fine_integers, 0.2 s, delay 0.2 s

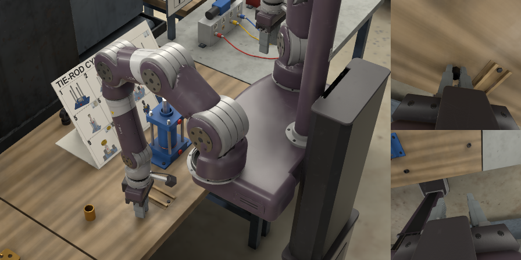R 248 -381 299, -1 1 -100, 0 -100 -1, 46. L 318 166 16, 0 0 -100, 32 -95 0, 16. Base. Camera -432 974 1321, 42 -60 -67, -82 -57 0
24752,-38085,29868,-31347,34,137,4589,31755,16562,1625,-30988,-5049,6,1600,0,0,0

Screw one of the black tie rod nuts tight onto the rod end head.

24743,-38083,29872,-31359,38,133,4589,33409,13692,6429,-30218,-8480,-24,8,-14,-22,-3
